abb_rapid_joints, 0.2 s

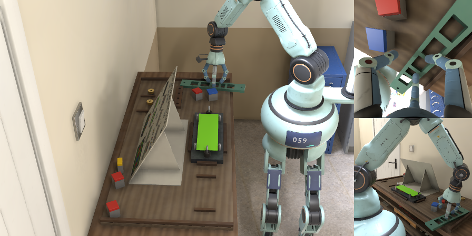R joints 127 37 112 25 45 35, -247 -383 55, 23 -4 -97, -97 4 -23, 64, tips 0 -44 147, 27 22 145, -31 27 146. Torso joints 287. Base. Camera 1690 -371 1165, -82 -8 -56, -8 100 -3
MoveAbsJ [127.3,37.0,111.5,25.2,45.0,35.4], vmax, fine, tool0;
g_MoveTo 64.2;
Set_thumb [0.0,-43.6,146.7];
Set_index [27.2,22.5,144.6];
Set_middle [-31.2,27.1,146.3];
Set_torso [286.5];
Set_base [0.0,0.0,0.0];

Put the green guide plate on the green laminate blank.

MoveAbsJ [126.4,35.9,112.0,22.7,43.5,20.8], vmax, fine, tool0;
g_MoveTo 70.3;
Set_thumb [0.0,-44.3,146.7];
Set_index [37.0,22.4,146.7];
Set_middle [-37.2,22.7,146.3];
Set_base [0.0,-0.1,0.0];
